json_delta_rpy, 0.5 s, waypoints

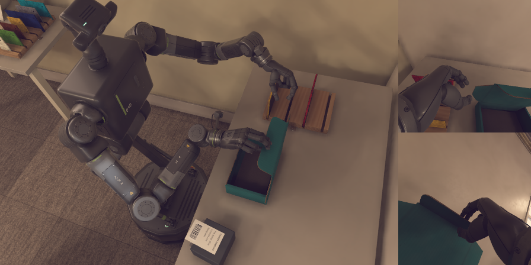R 563 -29 240, 90 -1 -43, 43 0 90, 26, tips 15 27 124, 24 68 125, 6 67 125, -10 41 64, -22 39 59. L 572 202 228, 25 -66 -71, -94 -34 0, 26, tips 15 -26 124, 23 -67 125, 6 -67 125, -10 -40 66, -21 -39 60. Base. Camera 669 -573 1174, -30 47 -83, 93 36 -12

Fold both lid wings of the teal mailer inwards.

{"right": {"position": {"x": -34.7, "y": -33.7, "z": 14.7}, "rotation": {"roll": 7.5, "pitch": 9.3, "yaw": 1.0}, "thumb": {"thumb_x": 0.0, "thumb_y": 0.1, "thumb_z": 0.0}, "index": {"index_x": 0.0, "index_y": 0.1, "index_z": 0.0}, "middle": {"middle_x": 0.1, "middle_y": -0.2, "middle_z": 0.0}, "ring": {"ring_x": 0.0, "ring_y": 0.0, "ring_z": 0.8}, "little": {"little_x": 0.3, "little_y": 0.0, "little_z": 0.1}}, "left": {"position": {"x": -0.2, "y": -0.1, "z": 0.2}, "thumb": {"thumb_x": 0.1, "thumb_y": -0.1, "thumb_z": -0.6}, "index": {"index_x": 0.0, "index_y": -0.2, "index_z": 0.0}, "middle": {"middle_x": 0.0, "middle_y": -0.3, "middle_z": -0.6}, "ring": {"ring_x": -0.1, "ring_y": 0.0, "ring_z": 0.3}, "little": {"little_x": 0.0, "little_y": 0.2, "little_z": 0.2}}, "base": {"forward": 0.0, "left": 0.1, "turn_left": 0.0}}
